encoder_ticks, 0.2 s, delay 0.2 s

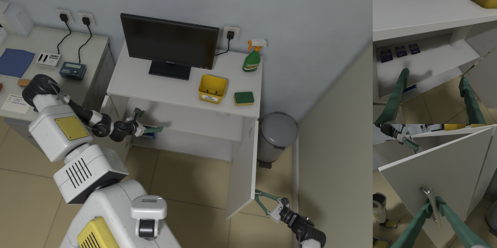R joints 112 32 -88 64 -45 48 -146, 687 -89 245, -14 89 -43, 99 15 0, 2. L joints 59 104 -71 142 16 -48 -87, 477 517 264, 73 16 -67, 22 -98 0, 124. Torso joints 206. Camera 211 -105 1577, 28 34 -90, 82 -58 3
3322,2408,1048,2781,1532,2590,385,2,2715,3236,1235,3667,2229,1502,1058,124,206

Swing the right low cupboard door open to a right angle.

3325,2414,1045,2784,1528,2588,385,28,2715,3238,1233,3668,2232,1502,1056,124,206
